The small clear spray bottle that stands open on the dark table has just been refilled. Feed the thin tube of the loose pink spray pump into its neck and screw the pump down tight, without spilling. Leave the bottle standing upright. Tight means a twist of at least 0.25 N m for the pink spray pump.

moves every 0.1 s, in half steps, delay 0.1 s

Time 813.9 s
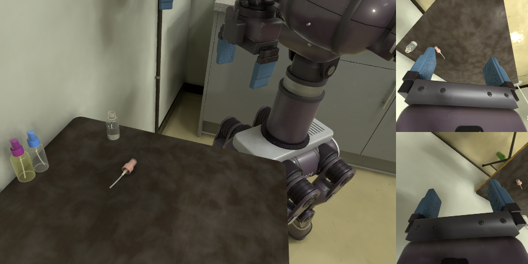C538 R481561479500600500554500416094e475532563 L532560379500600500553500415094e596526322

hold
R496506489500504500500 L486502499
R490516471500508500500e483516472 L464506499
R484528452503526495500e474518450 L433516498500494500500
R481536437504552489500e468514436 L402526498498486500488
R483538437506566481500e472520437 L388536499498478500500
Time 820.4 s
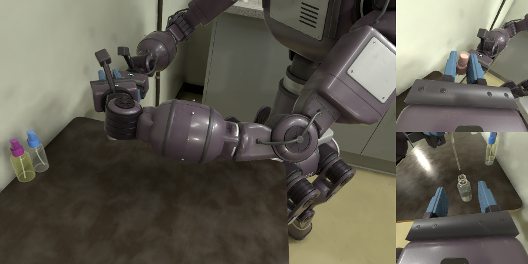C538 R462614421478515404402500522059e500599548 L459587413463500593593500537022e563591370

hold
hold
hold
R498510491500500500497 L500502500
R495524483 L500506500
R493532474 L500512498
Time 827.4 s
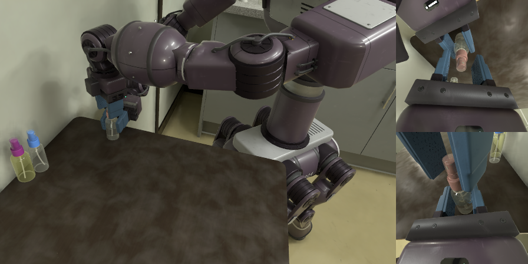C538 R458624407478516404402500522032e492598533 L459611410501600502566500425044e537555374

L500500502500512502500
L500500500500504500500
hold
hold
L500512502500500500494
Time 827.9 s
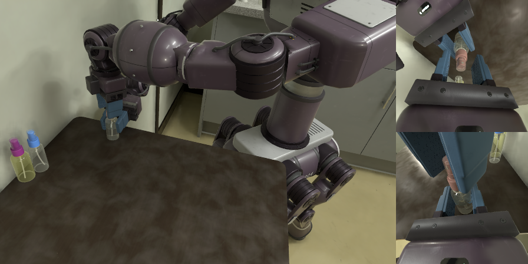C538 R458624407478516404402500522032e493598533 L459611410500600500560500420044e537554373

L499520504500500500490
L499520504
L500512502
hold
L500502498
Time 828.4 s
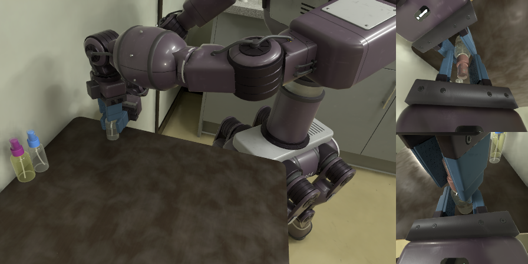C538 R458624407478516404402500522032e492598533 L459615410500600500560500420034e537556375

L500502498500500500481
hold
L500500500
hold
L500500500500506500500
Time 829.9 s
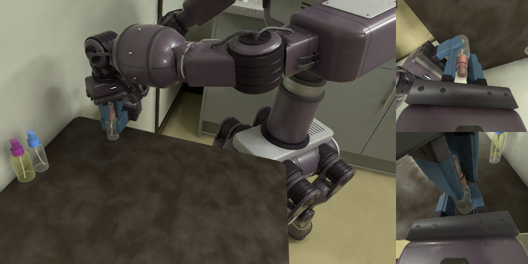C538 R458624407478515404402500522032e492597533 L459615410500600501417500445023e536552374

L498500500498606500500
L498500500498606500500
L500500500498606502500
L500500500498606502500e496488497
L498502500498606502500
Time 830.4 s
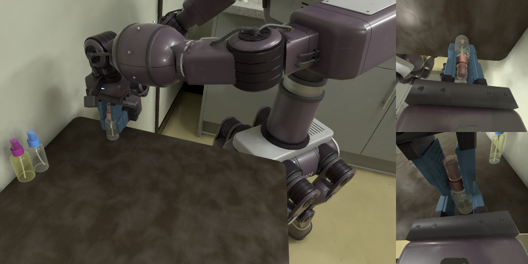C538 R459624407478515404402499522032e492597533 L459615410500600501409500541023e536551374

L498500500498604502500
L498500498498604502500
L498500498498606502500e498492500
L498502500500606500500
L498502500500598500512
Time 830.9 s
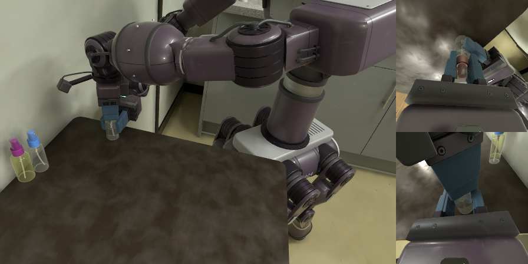C538 R458624407478515404403499522032e492597533 L459615410500600500485500599023e535549374

L500502500500562502500
hold
L500500500
L500500500498492500500
L500500500500456500500e498496502
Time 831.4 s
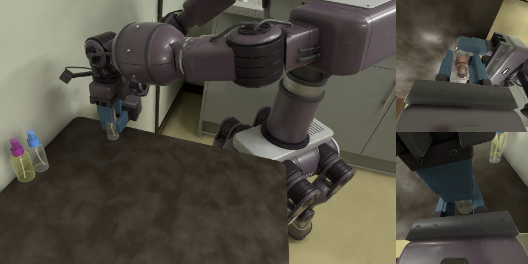C538 R459624407478516404402500522032e492598533 L459615410500600500521500598035e535549374

L500500500500416502500
L500498498500398502500
L500500500500394500500
L500500500500394500500e500502502
L500500502500394500500
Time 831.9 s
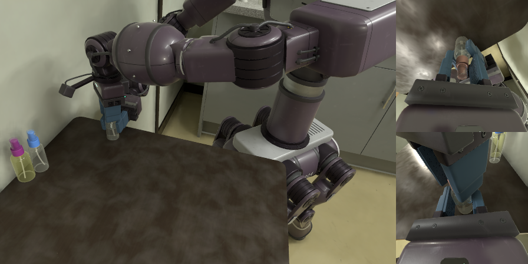C538 R458624407478516404402500522032e492597533 L459615410500600500443500582035e536550374

L500498500500394500500
L500500500500394500500e502504500
L500500500500394502500
L500500500500394502500
L502500500500394500500e502504500
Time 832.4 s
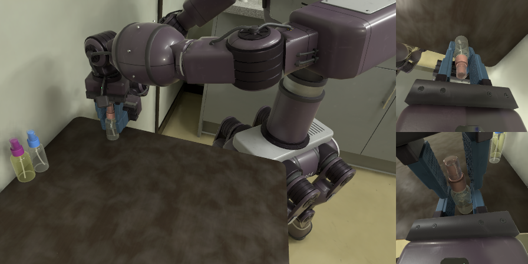C538 R458624407478516404402500522032e492598533 L459615410500600499400500496035e536551374

L500500500500396500500
L498500502500396502500
L500500500500394502500e502506500
L500498500500394500500
L500500500502394500500
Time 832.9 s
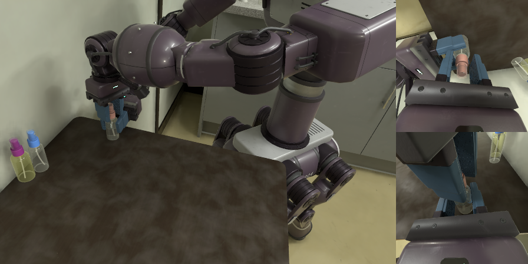C538 R458624407478516404402500522032e492598533 L459615410500600499450500414035e536553374

L502502500502394500500e502506498
L500500498500394500500
L498498500500394502500
L500500502500402502500
L500500500500440500500
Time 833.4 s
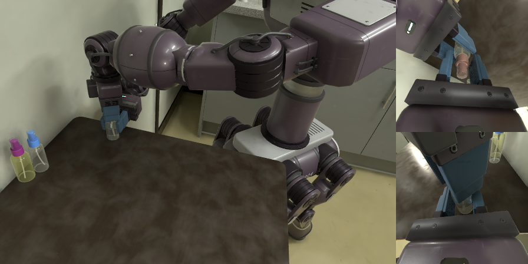C538 R458624407478516404402500522032e492597533 L459615410500600500545500411035e537555375

hold
L500500500500498500500
L500498500500500500481
hold
L500500500
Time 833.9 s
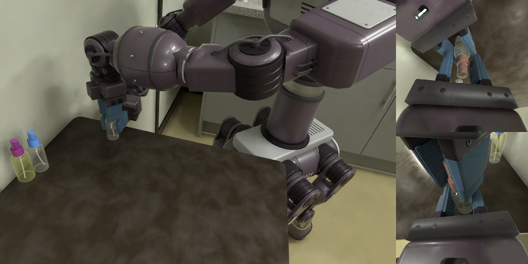C538 R458624407478516404402500522032e492597533 L459615410500600500560500420034e537556375

hold
hold
hold
L500502500500506500500
L500502500500542500490
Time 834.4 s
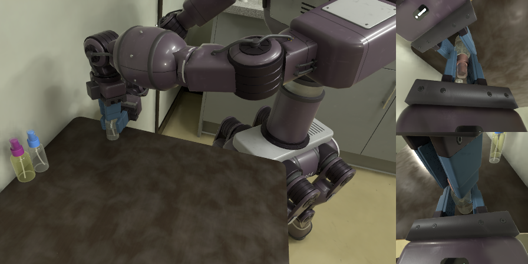C538 R458624407478516404402500522032e492597533 L459615410500600500560500420022e537556375

L500502500500582500500e496488497
L500502500500600500500
L500502500498604498500
L500502500498604498500
L500502500498602500500
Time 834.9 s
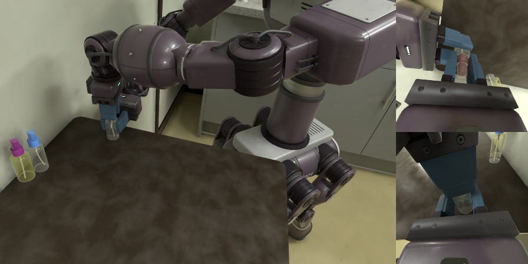C538 R459624407478515404402500522032e492597533 L459615410501600500484500401022e537554375

L500502498500602500500e496488497
L500502498498602500500
L500502498498602500500
L500502498498604500500
L498502498498604500500
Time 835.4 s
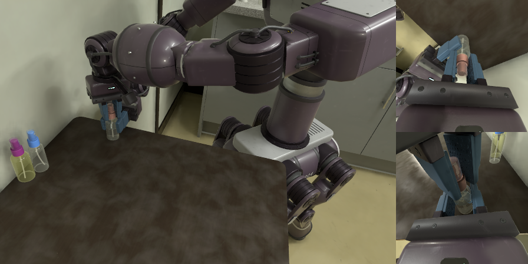C538 R459624407478515404402500522032e492597533 L459615410500600501409501458022e536552374

L498502498498602500500e496488501
L498502498498602502500
L498502498498604502500
L498502498498604502500
L498502500498598502500
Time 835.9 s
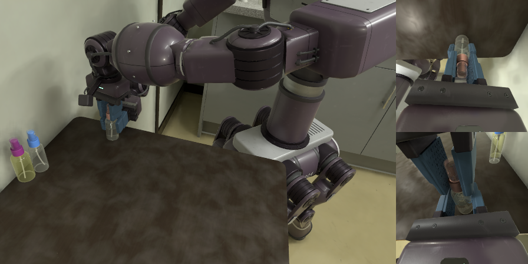C538 R458624407478515404402499522032e492598533 L459615410500600501414500552022e536550374

L498502500498582502500e498490502
L498502500498566502500
L498502498500556502500
L498502498500554500500
L498502498498554500500
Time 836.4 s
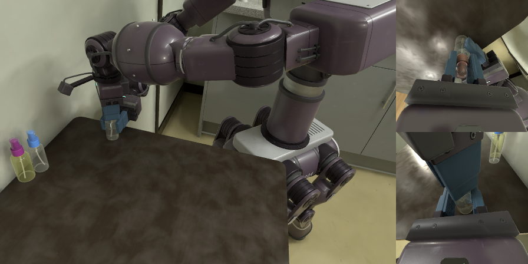C538 R458624407478516404403499522032e492597533 L459615410500600501467499594022e535549374

L498502500498552502500
L500502500500534502500
hold
hold
R502500500500498498524 L500500500500502500524
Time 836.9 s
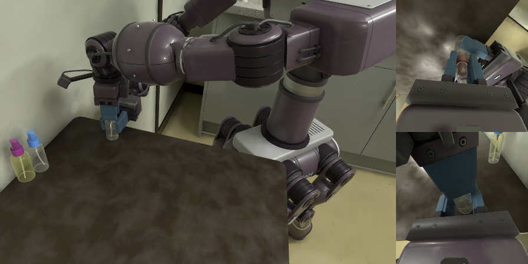C538 R458625407477516404403499523032e494599533 L459615410499600500495500600022e536549374

hold
hold
hold
R502500500500498500500 L498500500
hold
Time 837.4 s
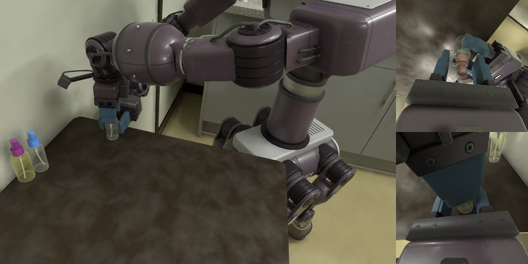C538 R458625407478516404403500522051e493598533 L459615410499600500496500600046e536549374

R502498502 L500496500
R505498517 L502480500
R509498537 L500458500
R512492551 L502440500e499460485
R514486558 L506432501
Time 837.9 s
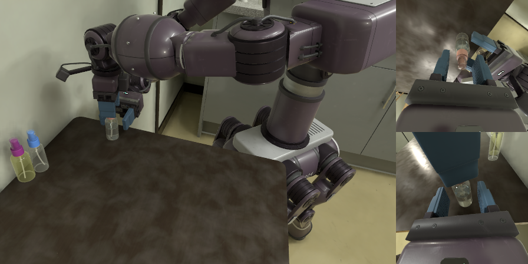C538 R460624413478516404402499522056e493597537 L459609410499600500496500600046e536547372

R514476558 L510428500
R514470552 L512432500
R511468537 L513446499
R506474522 L512464500
R502486509 L508482500
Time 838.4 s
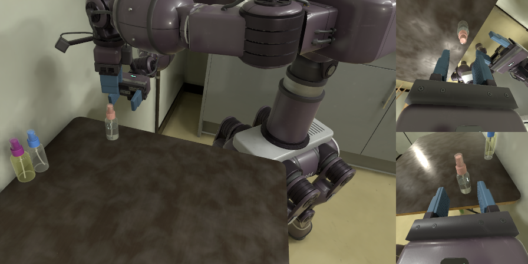C538 R463617426478516404402500522056e499596552 L462592410499600500496500600046e537536367

L502494500
R500498500
hold
hold
hold
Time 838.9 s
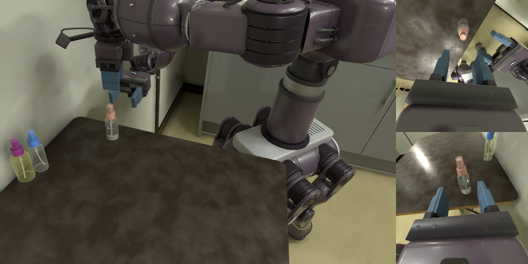C538 R463616427478516404402500522056e500597553 L462590410499600500496500600046e537535366

hold
hold
hold
hold
hold
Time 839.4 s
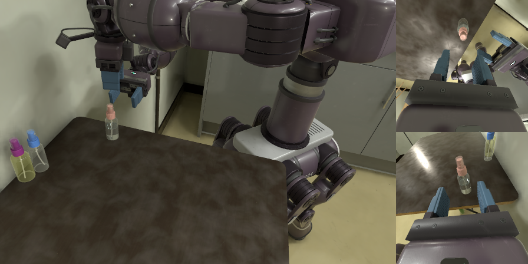C538 R463616427478516404402500522056e500597553 L462590410499600500496500600046e537535366

hold
hold
hold
hold
hold
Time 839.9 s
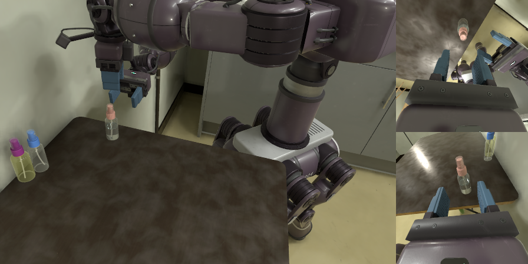C538 R463616427478516404402500522056e500597553 L462590410499600500496500600046e537535366

done
